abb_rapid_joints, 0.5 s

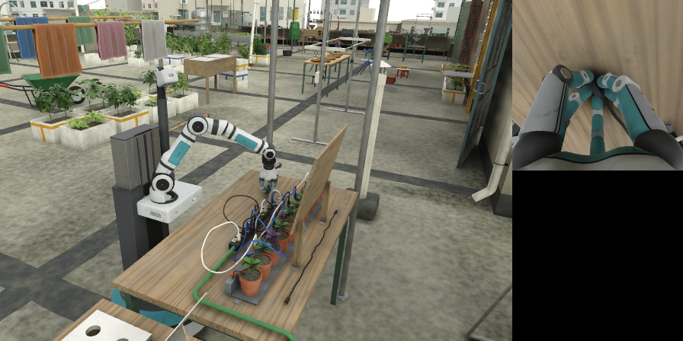R joints -35 26 93 11 59 103, 511 361 17, -5 16 -99, 28 -95 -16, 27, tips 0 -24 147, 12 -4 148, 11 15 147, -13 17 146, -16 -5 147. Torso joints 479. Base. Camera 1235 -1435 983, -37 84 -40, 91 42 3
MoveAbsJ [-34.7,25.8,93.0,10.5,58.6,103.1], vmax, fine, tool0;
g_MoveTo 26.6;
Set_thumb [0.0,-23.9,146.9];
Set_index [12.1,-3.6,148.0];
Set_middle [10.7,15.2,146.6];
Set_ring [-12.7,17.2,146.3];
Set_little [-16.0,-4.8,147.0];
Set_torso [479.5];
Set_base [0.0,0.0,0.0];

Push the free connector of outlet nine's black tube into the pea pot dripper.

MoveAbsJ [-30.6,24.4,96.1,21.8,56.6,92.7], vmax, fine, tool0;
g_MoveTo 9.9;
Set_thumb [0.0,-20.1,144.9];
Set_index [9.2,-3.1,145.2];
Set_middle [8.8,11.2,144.6];
Set_ring [-10.4,14.3,145.3];
Set_little [-9.7,-3.4,144.9];
Set_base [0.2,-0.1,0.0];
